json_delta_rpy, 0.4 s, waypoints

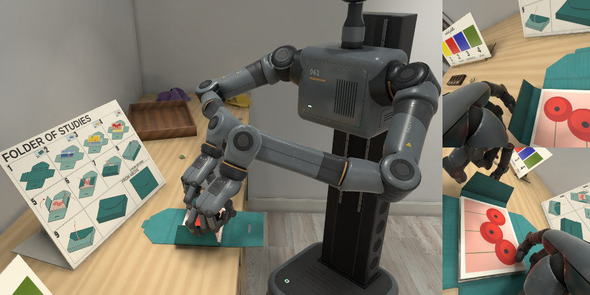R 569 -98 16, 0 0 -100, 100 4 0, 34, tips 17 11 112, 27 80 113, 6 44 75, -12 33 68. L 646 60 54, -12 0 -99, -99 2 12, 35, tips 17 -11 113, 27 -82 114, 6 -44 75, -12 -33 67. Base. Camera 1092 640 585, -58 -71 -40, -77 64 -3

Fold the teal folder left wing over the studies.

{"right": {"position": {"x": -0.8, "y": 0.0, "z": -3.2}, "rotation": {"roll": -0.2, "pitch": 0.6, "yaw": 0.0}, "grip": 0.37, "thumb": {"thumb_x": 0.0, "thumb_y": -0.1, "thumb_z": 0.0}, "index": {"index_x": 0.0, "index_y": 1.2, "index_z": 0.7}, "middle": {"middle_x": 0.0, "middle_y": 0.0, "middle_z": -0.4}, "ring": {"ring_x": -0.3, "ring_y": 0.0, "ring_z": 0.1}}, "left": {"position": {"x": -22.6, "y": -19.6, "z": -10.5}, "rotation": {"roll": -7.7, "pitch": 7.5, "yaw": -0.4}, "grip": 0.36, "thumb": {"thumb_x": 0.1, "thumb_y": 0.1, "thumb_z": 0.0}, "index": {"index_x": 0.3, "index_y": 0.8, "index_z": 0.1}, "middle": {"middle_x": 0.0, "middle_y": 0.0, "middle_z": 0.1}, "ring": {"ring_x": -0.3, "ring_y": 0.0, "ring_z": 0.2}}}
